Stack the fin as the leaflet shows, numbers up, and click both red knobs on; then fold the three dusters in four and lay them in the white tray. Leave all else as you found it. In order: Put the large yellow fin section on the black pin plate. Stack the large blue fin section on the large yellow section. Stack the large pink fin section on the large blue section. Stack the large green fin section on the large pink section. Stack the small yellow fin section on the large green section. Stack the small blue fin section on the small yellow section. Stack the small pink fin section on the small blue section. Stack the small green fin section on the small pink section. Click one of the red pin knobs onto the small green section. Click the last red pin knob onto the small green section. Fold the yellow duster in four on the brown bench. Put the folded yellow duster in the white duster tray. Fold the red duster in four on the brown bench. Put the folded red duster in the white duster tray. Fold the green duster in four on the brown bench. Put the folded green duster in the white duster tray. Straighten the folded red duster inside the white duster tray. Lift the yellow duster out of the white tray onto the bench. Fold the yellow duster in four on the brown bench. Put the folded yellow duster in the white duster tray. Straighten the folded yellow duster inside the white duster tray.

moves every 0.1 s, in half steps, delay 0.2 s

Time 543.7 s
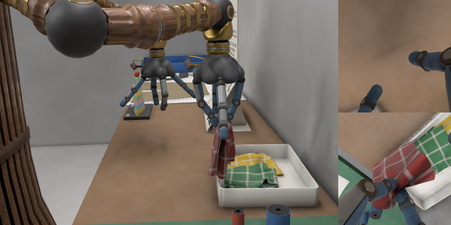C515 R531578500500600500600500496001t500491680i616500677m500512682r384500677e458509426 L489591614500600500470500596070t500545679i644500659m500455679r354500658e446511709

R459504509e488510495
R459504507e488510495
R461506507e488512495
R465508508e488514497
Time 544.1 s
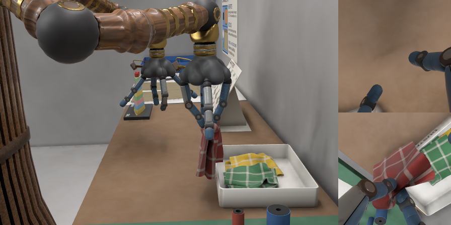C515 R522579503500600500600500496001t500491680i616500677m500512682r384500677e454511424 L489591614500600500470500596070t500545679i644500659m500455679r354500658e446510709

R470508506e490510497
R474506504e492506497
R476504504e494506498
R480504503
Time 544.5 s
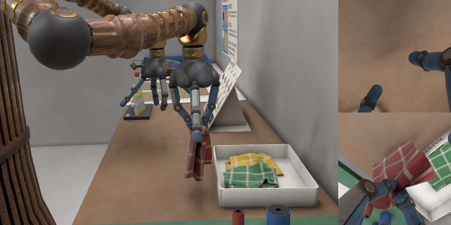C515 R515580504500600500600500496001t500491680i616500677m500512682r384500677e451514422 L489591614500600500470500596070t500545679i644500659m500455679r354500658e446510709

R486504501
R490500501
R492500501
hold
